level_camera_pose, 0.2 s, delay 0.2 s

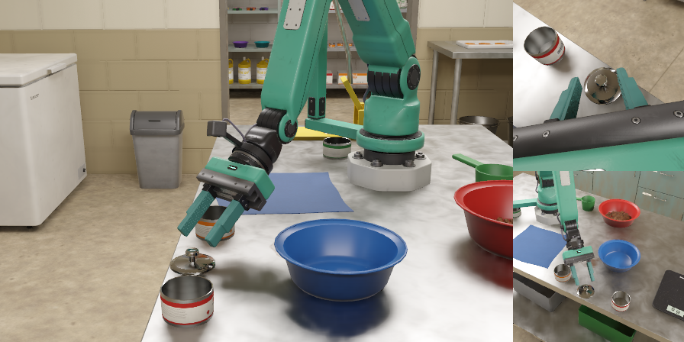R -87 363 861, -54 59 -60, -74 0 67, 50. Camera 413, 0 30 95, 100 1 0
R478591465446559440426500567050

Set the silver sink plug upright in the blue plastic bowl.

R476596463446560441426500567050
